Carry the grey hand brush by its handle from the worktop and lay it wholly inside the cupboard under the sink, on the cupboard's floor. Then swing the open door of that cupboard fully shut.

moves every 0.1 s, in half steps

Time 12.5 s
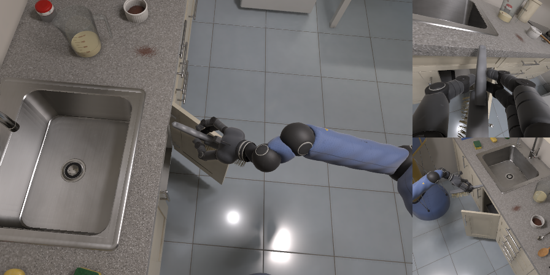C568 R504735348435558549539471587017t500478676i515520677m485514678e667729323

R507538464499506497500e521526466
R502520479e510514482
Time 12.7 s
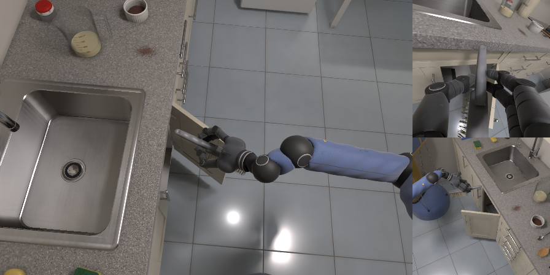C568 R506740344436558550541471586017t500478676i515520677m485514678e669732319

Re505504496
hold
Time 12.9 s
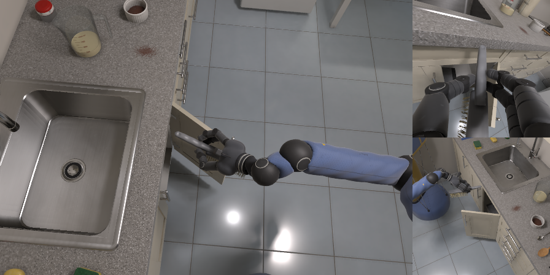C568 R506741344436558550541471586017t500478676i515520677m485514678e669733318

hold
hold
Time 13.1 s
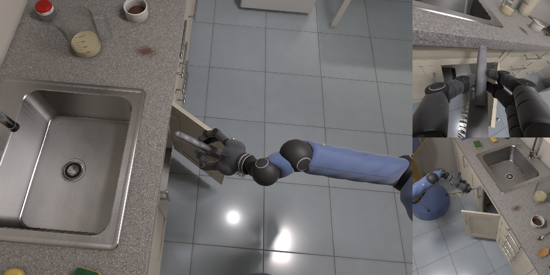C568 R506741344436558550541471586017t500478676i515520677m485514678e669733318

R499496497498502499500
R498498496
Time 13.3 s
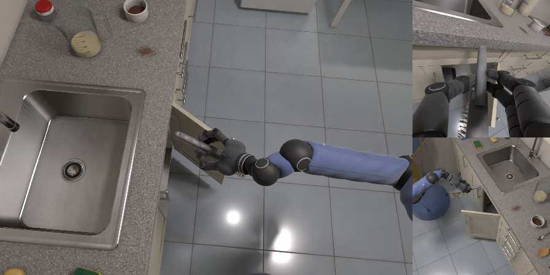C568 R506741344436559550542471586017t500478676i515520677m485514678e669733318

hold
R498498496
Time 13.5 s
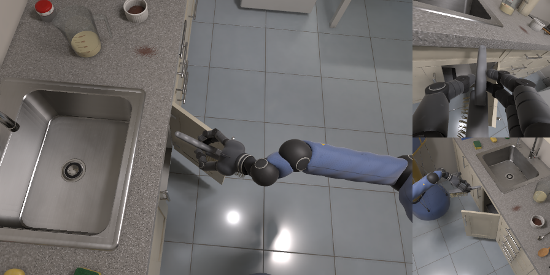C568 R505741344437559550542471586017t500478676i515520677m485514678e668733318

Ri500487496m500482492
hold
